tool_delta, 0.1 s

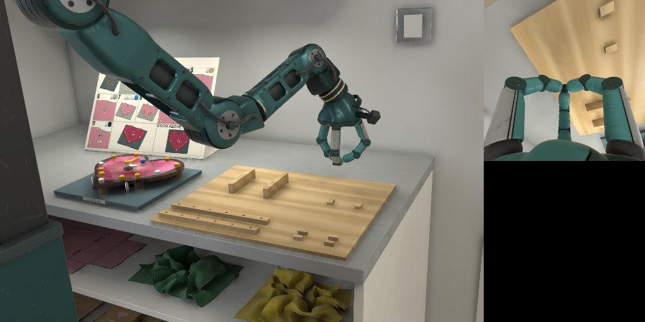R 196 388 1103, 0 100 0, -99 0 -14, 10, tips 0 -13 136, 11 7 137, -11 7 136. Base. Camera 1314, -2 32 95, 100 7 0

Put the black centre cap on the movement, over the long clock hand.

R478559485499501495497t500501500i499499499m501499499 B500500500
